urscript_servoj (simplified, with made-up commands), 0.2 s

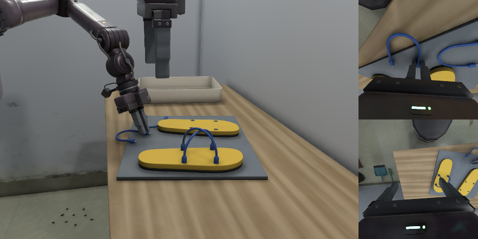R joints -29 146 49 100 -84 46 140, 463 -219 1122, 0 0 -100, 0 100 0, 110. L joints 107 54 -123 117 -46 -7 106, 482 159 845, 29 -27 -92, 67 74 -1, 10. Torso joints 670. Base. Camera 381 -739 1221, 21 91 -35, 97 -22 1
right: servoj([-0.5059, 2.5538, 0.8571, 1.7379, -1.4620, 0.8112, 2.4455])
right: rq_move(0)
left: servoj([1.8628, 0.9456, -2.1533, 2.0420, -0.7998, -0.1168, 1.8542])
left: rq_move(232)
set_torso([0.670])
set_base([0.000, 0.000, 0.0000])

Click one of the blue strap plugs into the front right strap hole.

right: servoj([-0.5050, 2.5530, 0.8574, 1.7391, -1.4624, 0.8112, 2.4460])
left: servoj([1.9162, 0.9665, -2.1327, 2.0837, -0.8420, -0.1139, 1.8034])
left: rq_move(255)
